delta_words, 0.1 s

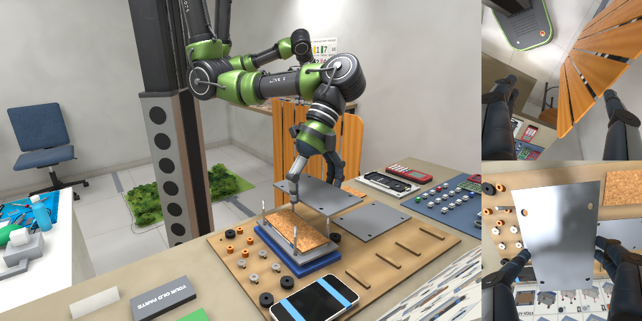R 141 294 543, 1 100 0, 86 -1 51, 95, tips 0 -56 145, 12 56 147, -12 56 147. L 269 219 1207, 1 100 0, 58 0 82, 126, tips 0 75 145, 12 -74 147, -12 -74 147. Base. Camera 429, -2 37 93, 100 7 0

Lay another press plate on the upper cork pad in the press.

R left 19 down 5 near 6 cw 4 close 14t500515501i500487501m500488501 L right 0 B500500500
